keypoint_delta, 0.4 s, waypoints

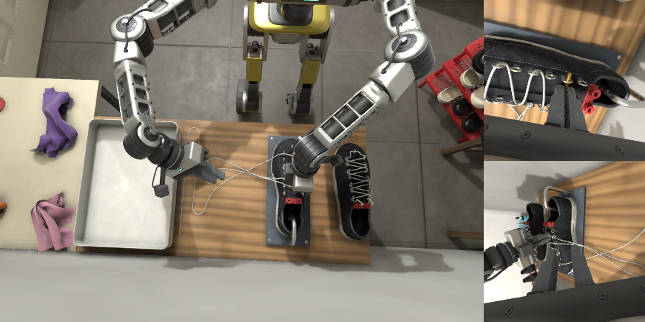R -71 772 101, 69 67 -28, -72 66 -20, 20. L 149 895 92, -2 96 -28, -5 -28 -96, 3. Base. Camera 1866, -1 98 18, 100 1 0

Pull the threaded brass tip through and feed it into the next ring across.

R500500500 L504501500501496488502503511 B500500500
